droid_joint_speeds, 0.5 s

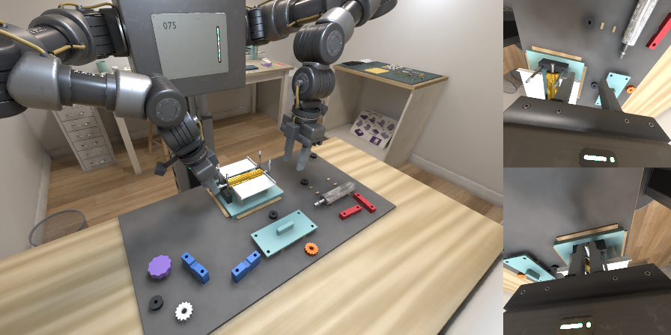R joints 92 25 -110 121 -54 -9 89, 414 -85 70, -1 31 -95, -100 -4 0, 9. L joints 108 20 -118 110 -58 9 91, 491 128 137, 0 -11 -99, 100 4 0, 44. Torso joints 768. Base. Camera 880 -238 497, -69 41 -59, 50 87 1

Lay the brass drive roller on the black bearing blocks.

[-0.09, 0.09, 0.00, -0.02, 0.11, -0.02, -0.15, 0.82, -0.10, 0.12, -0.26, -0.48, 0.00, 0.09, -0.59, 0.60, 0.002, 0.000, 0.000, 0.000]
